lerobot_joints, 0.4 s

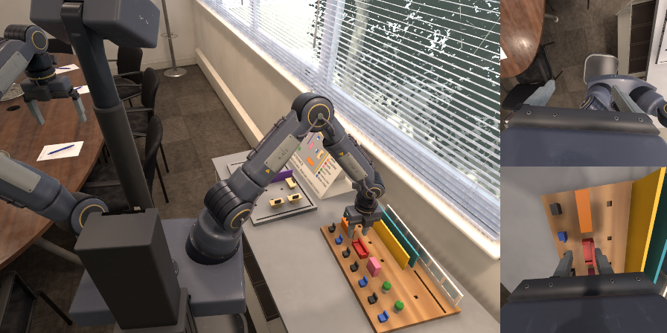R joints 56 31 -37 95 26 41 -108, 117 -636 96, 0 0 -100, 11 -99 0, 42. L joints -35 -13 -12 90 -22 110 17, 277 270 514, 0 0 -100, 0 -100 0, 110. Torso joints 544. Base. Camera -568 -225 958, 79 -5 -62, -8 -100 -2
{"right_j1.pos": 55.8, "right_j2.pos": 31.2, "right_j3.pos": -36.6, "right_j4.pos": 95.4, "right_j5.pos": 25.5, "right_j6.pos": 40.7, "right_j7.pos": -108.0, "right_grip.pos": 38, "left_j1.pos": -34.6, "left_j2.pos": -13.3, "left_j3.pos": -11.7, "left_j4.pos": 89.6, "left_j5.pos": -22.4, "left_j6.pos": 110.3, "left_j7.pos": 16.9, "left_grip.pos": 100, "t1.pos": 544.2, "forward.pos": 0.0, "left.pos": 0.0, "turn_left.pos": 0.0}

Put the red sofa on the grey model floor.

{"right_j1.pos": 62.0, "right_j2.pos": 34.3, "right_j3.pos": -33.7, "right_j4.pos": 91.9, "right_j5.pos": 27.3, "right_j6.pos": 40.9, "right_j7.pos": -114.3, "right_grip.pos": 38, "left_j1.pos": -34.6, "left_j2.pos": -13.3, "left_j3.pos": -11.6, "left_j4.pos": 89.7, "left_j5.pos": -22.5, "left_j6.pos": 110.2, "left_j7.pos": 16.9, "left_grip.pos": 100, "t1.pos": 544.2, "forward.pos": 0.0, "left.pos": 0.0, "turn_left.pos": 0.0}
